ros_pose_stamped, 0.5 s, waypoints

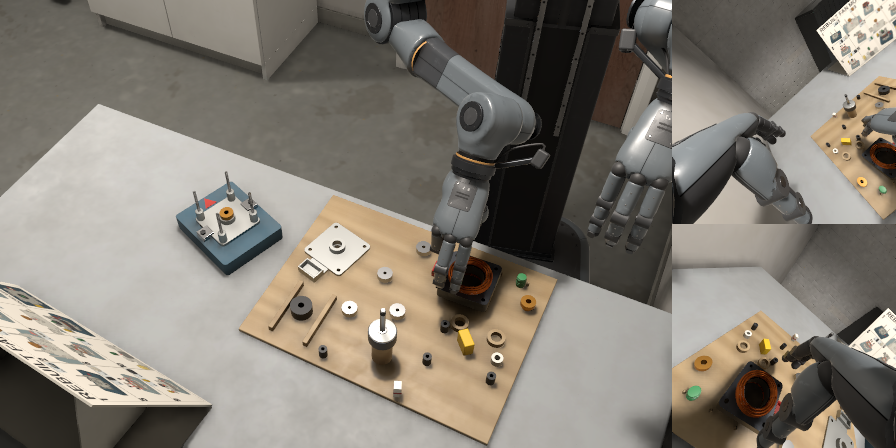R 469 -125 89, 0 -1 -100, 97 -23 0, 96, tips 16 -11 122, 29 104 124, 6 105 125, -13 40 66. L 522 61 317, 0 0 -100, -93 36 0, 96, tips 17 13 122, 29 -106 123, 6 -107 125, -18 -107 121. Base. Camera 1204 -129 1038, -62 -16 -77, -22 98 -3
right_pose: {position: {x: 0.4687, y: -0.1247, z: 0.0886}, orientation: {x: 0.785, y: 0.620, z: -0.004, w: 0.002}}
right_gripper: {position: 0.0960}
right_thumb: {thumb_x: 0.0164, thumb_y: -0.0108, thumb_z: 0.1225}
right_index: {index_x: 0.0289, index_y: 0.1041, index_z: 0.1242}
right_middle: {middle_x: 0.0056, middle_y: 0.1051, middle_z: 0.1249}
right_ring: {ring_x: -0.0131, ring_y: 0.0402, ring_z: 0.0665}
left_pose: {position: {x: 0.5219, y: 0.0613, z: 0.3165}, orientation: {x: -0.564, y: 0.826, z: -0.001, w: 0.000}}
left_gripper: {position: 0.0960}
left_thumb: {thumb_x: 0.0169, thumb_y: 0.0126, thumb_z: 0.1220}
left_index: {index_x: 0.0291, index_y: -0.1060, index_z: 0.1235}
left_middle: {middle_x: 0.0056, middle_y: -0.1069, middle_z: 0.1246}
left_ring: {ring_x: -0.0180, ring_y: -0.1070, ring_z: 0.1210}
base: {forward: 0.0000, left: 0.0000, turn_left: 0.000}

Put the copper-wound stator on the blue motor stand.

right_pose: {position: {x: 0.4720, y: -0.0970, z: 0.0784}, orientation: {x: 0.784, y: 0.620, z: -0.002, w: 0.000}}
right_thumb: {thumb_x: 0.0164, thumb_y: -0.0117, thumb_z: 0.1227}
right_index: {index_x: 0.0293, index_y: 0.1049, index_z: 0.1241}
right_middle: {middle_x: 0.0056, middle_y: 0.1049, middle_z: 0.1248}
right_ring: {ring_x: -0.0132, ring_y: 0.0400, ring_z: 0.0664}
left_pose: {position: {x: 0.5218, y: 0.0611, z: 0.3165}, orientation: {x: -0.564, y: 0.826, z: -0.001, w: 0.000}}
